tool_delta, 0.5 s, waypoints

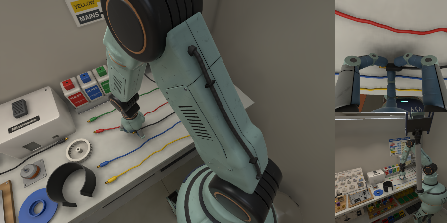R -140 676 316, 1 100 -1, 99 -1 12, 17, tips 0 -17 131, 14 7 131, -15 9 132. Base. Head -32 58. Camera 695, 0 85 53, 100 0 0

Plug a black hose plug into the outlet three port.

R501499517500501500486t500502499i496500498m506497496 B501500500
